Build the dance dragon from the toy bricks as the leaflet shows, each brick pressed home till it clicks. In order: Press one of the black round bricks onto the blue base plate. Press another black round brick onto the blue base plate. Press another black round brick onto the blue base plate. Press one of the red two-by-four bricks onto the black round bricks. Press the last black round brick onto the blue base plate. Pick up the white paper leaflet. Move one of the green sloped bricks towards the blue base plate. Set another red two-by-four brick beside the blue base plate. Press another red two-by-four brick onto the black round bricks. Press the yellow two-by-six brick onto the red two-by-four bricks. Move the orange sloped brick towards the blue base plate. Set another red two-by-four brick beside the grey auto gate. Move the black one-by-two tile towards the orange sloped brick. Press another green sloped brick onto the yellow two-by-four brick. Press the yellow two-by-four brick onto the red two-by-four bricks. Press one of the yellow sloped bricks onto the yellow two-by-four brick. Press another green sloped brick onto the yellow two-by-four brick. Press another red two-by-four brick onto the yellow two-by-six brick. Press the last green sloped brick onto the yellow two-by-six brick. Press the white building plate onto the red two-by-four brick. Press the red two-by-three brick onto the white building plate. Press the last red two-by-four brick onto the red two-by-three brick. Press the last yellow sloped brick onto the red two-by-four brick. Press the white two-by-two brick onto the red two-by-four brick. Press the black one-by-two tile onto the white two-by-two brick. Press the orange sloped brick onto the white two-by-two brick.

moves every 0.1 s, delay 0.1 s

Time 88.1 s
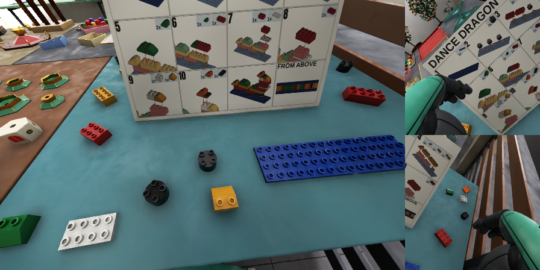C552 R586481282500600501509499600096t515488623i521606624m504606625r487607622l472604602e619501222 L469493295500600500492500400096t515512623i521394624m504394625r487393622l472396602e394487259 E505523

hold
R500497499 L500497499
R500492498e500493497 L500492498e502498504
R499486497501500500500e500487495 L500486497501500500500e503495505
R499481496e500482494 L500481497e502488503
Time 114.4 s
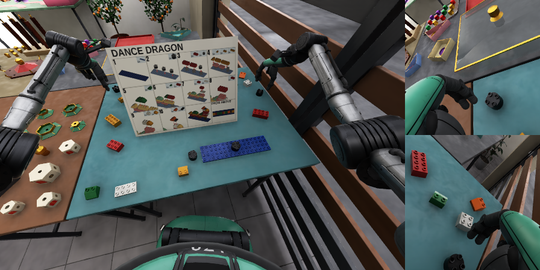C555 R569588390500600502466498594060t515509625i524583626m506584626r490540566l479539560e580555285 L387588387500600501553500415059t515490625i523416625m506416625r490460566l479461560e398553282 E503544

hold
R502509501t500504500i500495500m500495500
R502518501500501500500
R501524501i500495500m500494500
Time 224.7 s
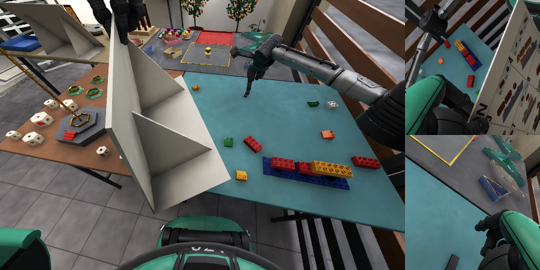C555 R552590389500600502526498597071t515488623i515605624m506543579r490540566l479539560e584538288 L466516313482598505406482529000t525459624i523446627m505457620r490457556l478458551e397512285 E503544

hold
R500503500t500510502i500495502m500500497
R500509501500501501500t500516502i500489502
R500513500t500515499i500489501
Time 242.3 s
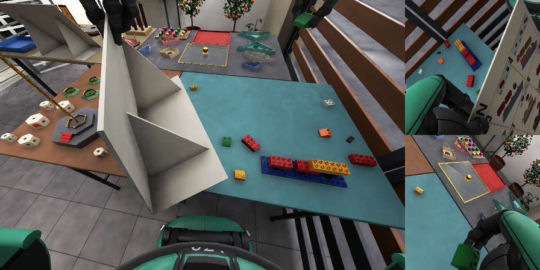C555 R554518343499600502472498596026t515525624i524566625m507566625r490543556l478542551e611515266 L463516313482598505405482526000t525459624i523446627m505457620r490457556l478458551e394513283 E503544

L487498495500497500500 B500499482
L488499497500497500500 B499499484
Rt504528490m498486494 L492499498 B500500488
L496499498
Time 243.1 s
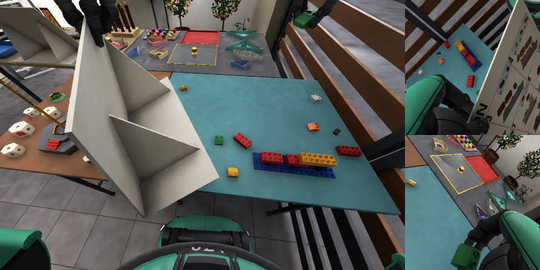C555 R554518343499600502472498596026t517525624i523566626m505566625r490543556l478542551e611515266 L457516311482598504404482522000t525459624i523446627m505457620r490457556l478458551e390514280 E503544

L495499498 B500500493
L493499498500498500500 B499500491
L492498497500498500500 B499499490
L492498496500498500500 B499499488
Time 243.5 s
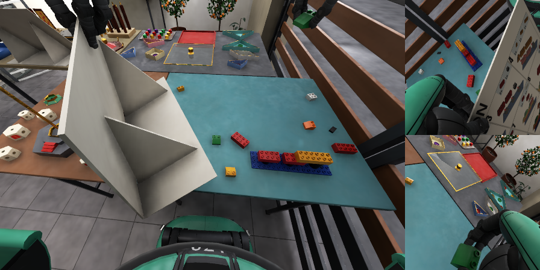C555 R554518343499600502472498596026t517526624i523566626m505566625r490543556l478542551e611515265 L455516310482598503403482519000t525459624i523446627m505457620r490457556l478458551e388515278 E503544

L491498495500497500500 B500499487
Rt502528490 L490499496500497500500 B500500486
L488499496500497500500 B500499485
L487499495499497500500 B499499483
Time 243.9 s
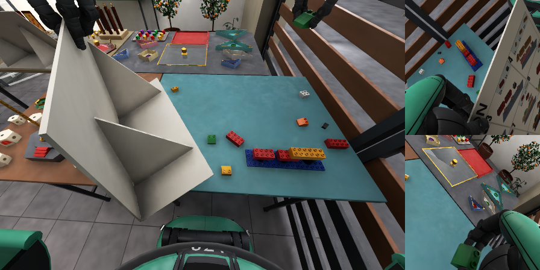C555 R554518343499600502472498596026t516526624i523566626m505566625r490543556l478542551e611515265 L450516309482598503403482515000t525459624i523446627m505457620r490457556l478458551e385515274 E503544

L488499494499496501500 B499499483
L488499494500496501500 B499499482
L486499494500496500500 B499499482
L486499494500497500500 B499499482
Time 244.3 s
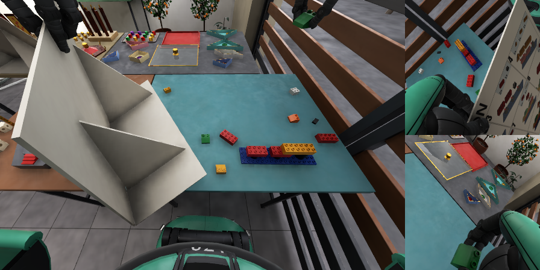C555 R554518343499600502472498596026t516526624i523566626m505566625r490543556l478542551e610515266 L444516306482598501402482509000t525459624i523446627m505457620r490457556l478458551e381516270 E503544

L487498493500497500500 B499499482
Rt501528490 L488498493500497500500 B500499481
L488499493500496500500 B499499482
L488499494500496500500 B499499483
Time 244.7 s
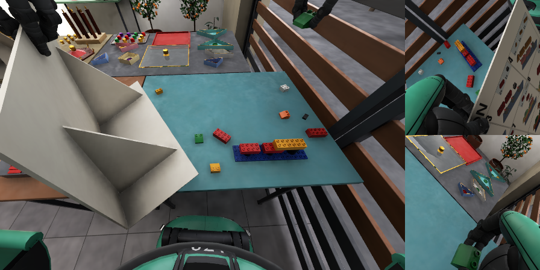C555 R554518343499600502472498596026t515526624i523566625m505566625r490543556l478542551e610515266 L439516304482598501402482505000t525459624i523446627m505457620r490457556l478458551e378517265 E503544

L488499494500497500500 B499499483
L489498493500497500500 B500499483
L490499494500497500500 B499499485
L491499495500497500500 B499499486
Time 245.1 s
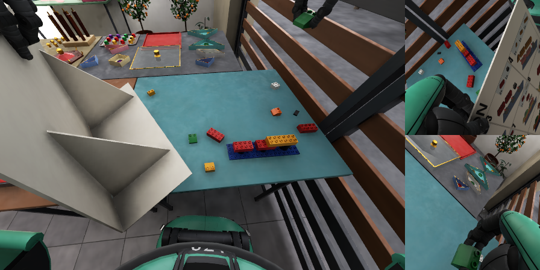C555 R554518343499600502472498596026t515526624i523566625m505566625r490543556l478542551e611515266 L435516302482598500402482500000t525459624i523446627m505457620r490457556l478458551e376518261 E503544

L491499494500497500500 B500500487
L492498494 B500500489
L493499496499498500500 B500500490
L494499497 B499499492
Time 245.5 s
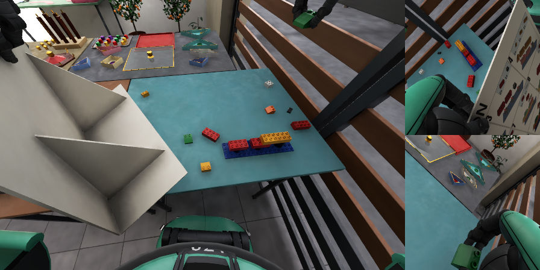C555 R554518343499600502472498596026t515526624i523566625m505566625r490543556l478542551e611515266 L431516300482598499402482497000t525459624i523446627m505457620r490457556l478458551e375519257 E503544

L496499497500499501500 B500499493
L498499497 B500499495
L499498498500499500500
B499500499
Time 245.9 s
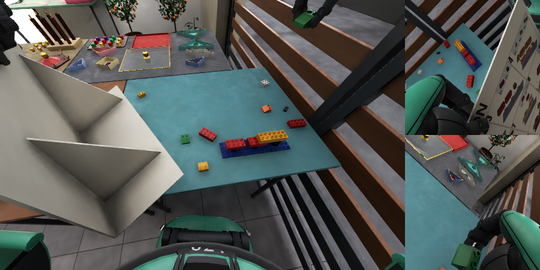C555 R554518343499600502472498596026t515526624i523566625m505566625r490543556l478542551e610515266 L430516299481598499402481495000t525459624i523446627m505457620r490457556l478458551e374519256 E503544

hold
L499499499 B500500499
L499499498 B500500498
L499499499 B500500497
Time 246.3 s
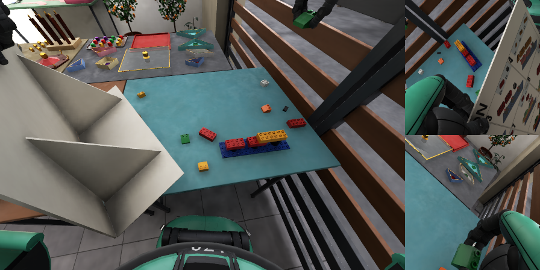C555 R554518343499600502472498596026t515526624i523566625m505566625r490543556l478542551e611515266 L429516299482598499402482495000t525459624i523446627m505457620r490457556l478458551e374519255 E503544

L498499499500499500500 B500500497
L497499498 B500500497
L497499497500499500500 B500500496
L497499497500499500500 B500500495
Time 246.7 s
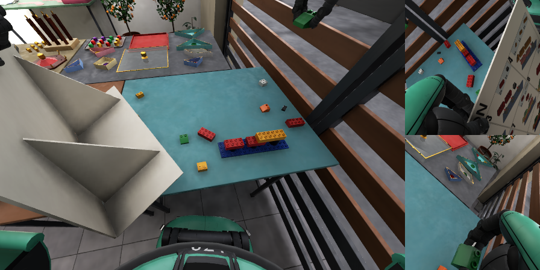C555 R554518343499600502472498596026t515526624i523566625m505566625r490543556l478542551e611515266 L428516298482598498402482494000t525459624i523446627m505457620r490457556l478458551e373519254 E503544

L497499497 B500500494
L497499497500499500500 B500499494
L496498496500498500500 B500499493
L495498496 B499500493
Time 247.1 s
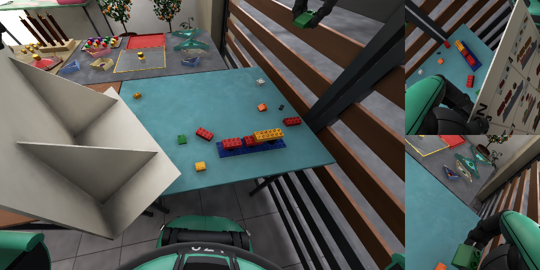C555 R554518343499600502472498596026t515526624i523566625m505566625r490543556l478542551e611515266 L427516297482598498402482492000t525459624i523446627m505457620r490457556l478458551e373519252 E503544

L495499496500498500500 B499500492
L494499496 B500499492
L495499496500498500500 B500499491
L496499497 B499500491
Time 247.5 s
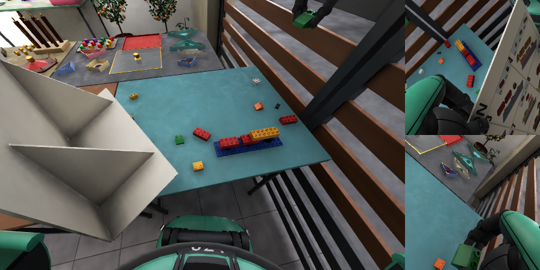C555 R554518343499600502472498596026t515526624i523566625m505566625r490543556l478542551e611515266 L425516295482598498402482490000t525459624i523446627m505457620r490457556l478458551e372520250 E503544

L495499496500498500500 B499500491
L494498494 B500499491
L494499494500498500500 B500499491
L495499496 B500500491
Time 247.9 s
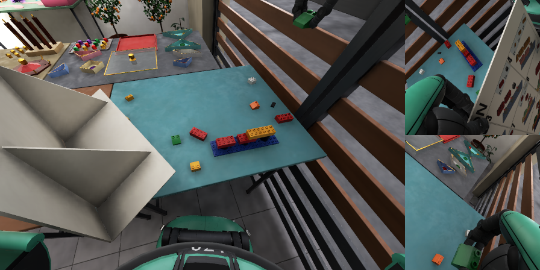C555 R554518343499600502472498596026t515526624i523566625m505566625r490543556l478542551e611515266 L422516294482598498402482487000t525459624i523446627m505457620r490457556l478458551e371520247 E503544

L495499496500498501500 B500500491
L493499495 B500499491
L494499494500498500500 B499499491
L495498494 B499500491
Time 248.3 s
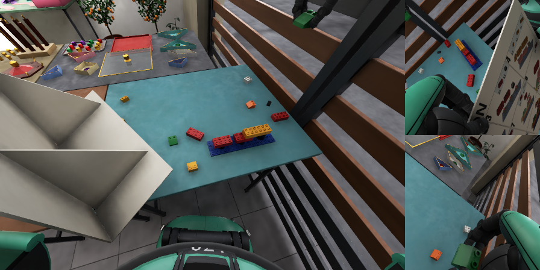C555 R554518343499600502472498596026t515526624i523566625m505566625r490543556l478542551e611515265 L420516292482598497403482484000t525459624i523446627m505458620r490457556l478458551e370521243 E503544

L495498495500499500500 B499500491
Rt501527491 L494499496500499500500 B500499491
L495500496499499500500 B500499492
L497499496499499500500 B500500492
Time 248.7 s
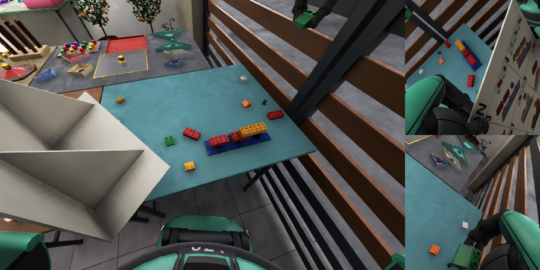C555 R554518343499600502472498596026t515526624i523566625m505566625r490543556l478542551e611515266 L417516290482598496403482482000t525459624i523446627m505458619r490457556l478458551e370521241 E503544

L497499496500499500500 B500500492
L495499495500499500500i498515494 B500500493
L496499496500499500500 B499500494
L497498497 B499500494
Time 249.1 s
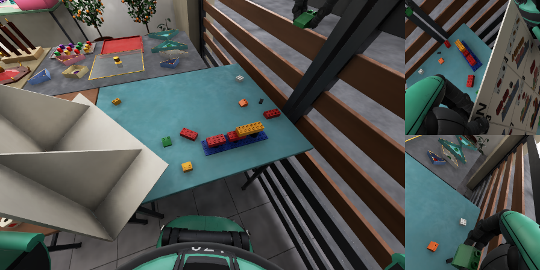C555 R554518343499600502472498596026t514525624i523566625m505566625r490543556l478542551e611515266 L416516289482598496404482480000t526459624i525446627m505460618r490457556l478458551e369521238 E503544

L497498496500500500500i496513495m499505496 B500499495
L498499497 B500499496
L498499498m500503497 B500500496
L499499498500500500500 B500500496
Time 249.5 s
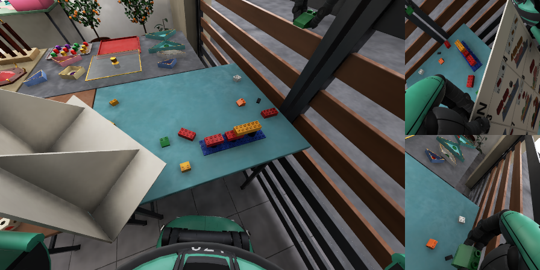C555 R554518343499600502472498596026t514525624i523566625m505566625r490543556l478542551e610515266 L415516287482598496404482479000t526459624i525446627m505460618r490457556l478458551e369521237 E503544

L498499498500499500500
L499499499i496514494m500505497 B500500499
hold
Li496516494
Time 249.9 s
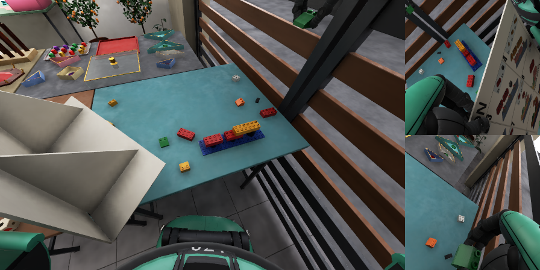C555 R554518343499600502472498596026t514525624i523566625m505566625r490543556l478542551e610515266 L414516287482598496404482478000t526459624i524445627m505460618r490457556l478458551e369521236 E503544

hold
hold
L506493506500497500500
L513489514500494500500
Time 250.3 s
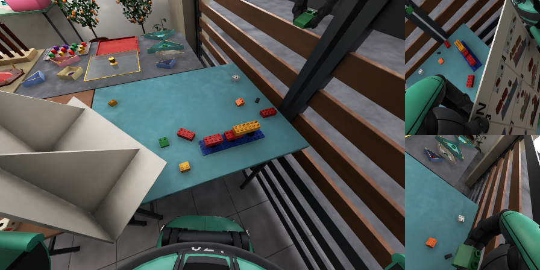C555 R554518343499600502472498596026t514525624i523566625m505566625r490543556l478542551e611515266 L415515288482598496404482477000t526459624i523446627m505459618r490457556l478458551e369521238 E503544

L522491526500490500500
L528498535500486500500
L532503539500484500500
L533506539500484500500
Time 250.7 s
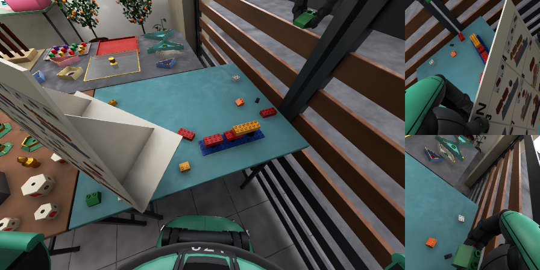C555 R554518343499600502472498596026t514525624i523566625m505566625r490543556l478542551e611515266 L426514301483598492410481461000t526459624i523445627m505459618r490457556l478458551e373519252 E503544

Rt503528491 L533508539501484500500
L533509539501483500500
L532509539501483500500e516495530
L532510539501484500500e517495528
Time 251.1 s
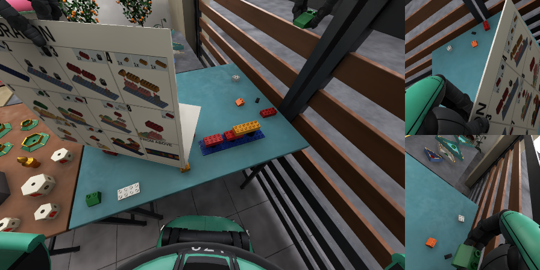C555 R554518343499600502472498596026t515525624i523566625m505566625r490543556l478542551e611515266 L439518317485598488422481441000t526459624i523445627m505459618r490457556l478458551e379518266 E503544

L532510539501484500500e519495528
L533509539501483500500
L533509540501483500500
L533510540501484500500
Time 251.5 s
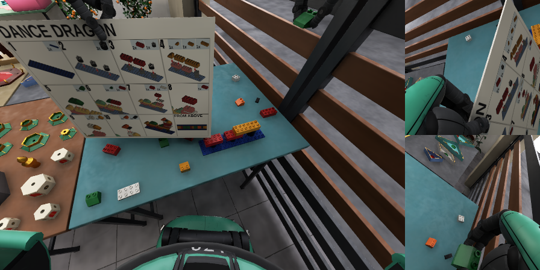C555 R554518343499600502472498596026t515525624i523566625m505566625r490543556l478542551e611515266 L453522333488598486437481424000t525459624i523446627m505459619r490457556l478458551e389516279 E503544

L532511539501484500500
L531511538501483500500
L530512537501484500500
L528513534501486500500i497517493
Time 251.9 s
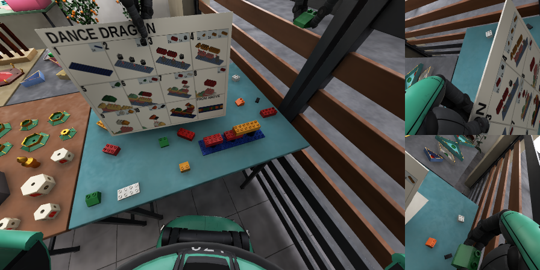C555 R554518343499600502472498596026t515525624i523566625m505566625r490543556l478542551e610515266 L466527349491598483456481412000t525459624i523446627m505459619r490457556l478458551e401515289 E503544

L521513526501489500500
L514511517501492500500i496515494
L506506508i495511496e505498502
Li496511496m499509494
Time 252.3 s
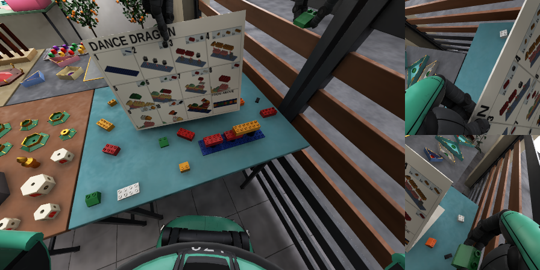C555 R554518343499600502472498596026t515525624i523566625m505566625r490543556l478542551e610515265 L473532357493598482467481408000t524460624i524447627m505457620r490457556l478458551e408515293 E503544

L499498500i497514495m499510493
L500500499501500500500
L500499500i496513495m499507495
hold
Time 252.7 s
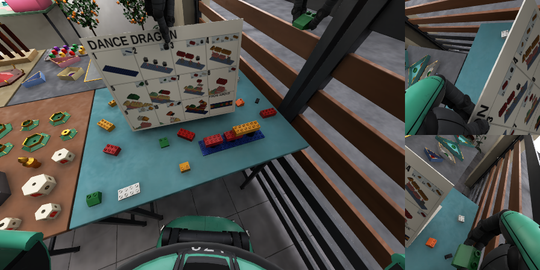C555 R554519343499600502472498596026t515525624i523566625m505566625r490543556l478542551e611515266 L473533357493598484467482407000t524461624i525448626m506457620r490457556l478458551e408515293 E503544

hold
hold
L500498498
hold
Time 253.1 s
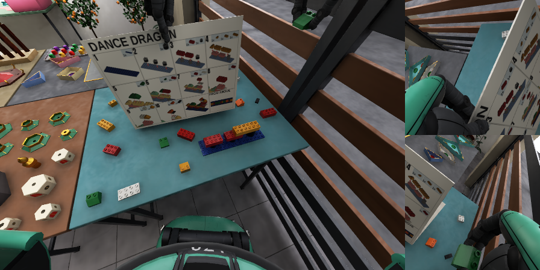C555 R554518343499600502472498596026t515525624i523566625m505566625r490543556l478542551e611515266 L473533357493598484467482407000t524461625i523448626m506457620r490457556l478458551e408515293 E503544

L500498499
Lm499508494
hold
hold
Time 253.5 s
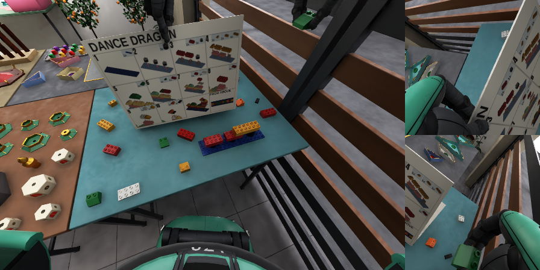C555 R554518343499600502472498596026t515525624i523566625m505566625r490543556l478542551e611515266 L473532357493598484467482407000t523461625i523448626m505457620r490457556l478458551e408515293 E503544

L500507500500495499500
L499516500500491499500m499509494
L499517500500492499500
L499512500500497500500
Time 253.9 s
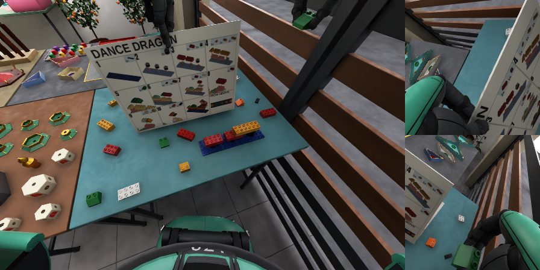C555 R554518343499600502472498596026t515525624i523566625m505566625r490543556l478542551e611515266 L473538357496598483475483405000t523461625i523448626m505457619r490457556l478458551e406517293 E503544

L500506500
L500506500
L499508505
L496510512
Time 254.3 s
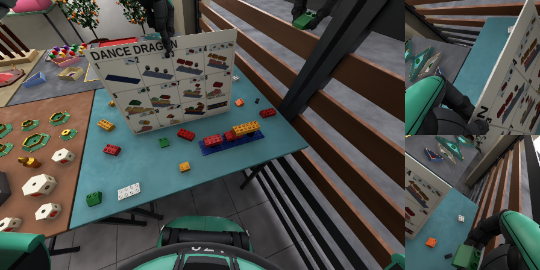C555 R554518343499600502472498596026t515525624i523566625m505566625r490543556l478542551e610515266 L473539358496599484475483405000t523462625i523449626m505458619r490457556l478458551e406518294 E503544

L494513518
L494516522
L494518522
L494519520t496469485i496516492m500503499
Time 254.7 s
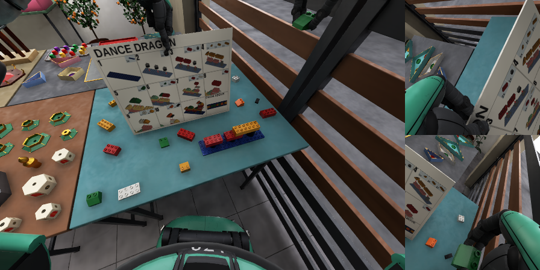C555 R554518343499600502472498596026t515525624i523566625m505566625r490543556l478542551e611515266 L470541367496598483475483405000t523462625i523449626m505458619r490457556l478458551e410519295 E503544

L495520518
L496520516
L499517509
hold
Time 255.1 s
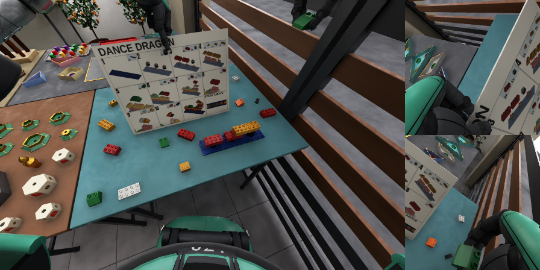C555 R554519343499600502472498596026t515525624i523566625m505566625r490543556l478542551e611515266 L468544373497598482476482405000t526464625i526450625m505460619r490457556l478458551e413519297 E503544

hold
L499510499
Rt504528490m500487495 L498509500t497474491i496509497m500501500
L498508502t498491498i498503499
